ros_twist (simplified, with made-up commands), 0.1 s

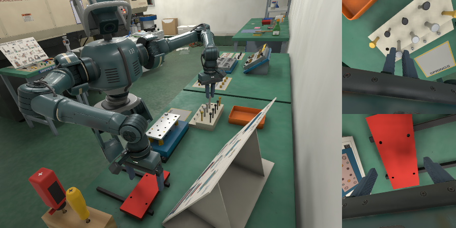R 564 -216 65, -1 0 -100, -92 -38 0, 100. L 392 311 113, 0 0 -100, -42 -91 0, 15. Base. Camera 963 -400 565, -67 53 -52, 65 75 -9

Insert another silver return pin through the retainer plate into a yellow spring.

right_twist: {linear: {x: 0.000, y: 0.000, z: 0.000}, angular: {x: 0.00, y: 0.00, z: 0.00}}
right_gripper: {position: 0.100}
left_twist: {linear: {x: -0.005, y: -0.053, z: 0.203}, angular: {x: 0.00, y: 0.00, z: 0.00}}
left_gripper: {position: 0.010}
cmd_vel: {linear: {x: 0.000, y: 0.000}, angular: {z: 0.00}}
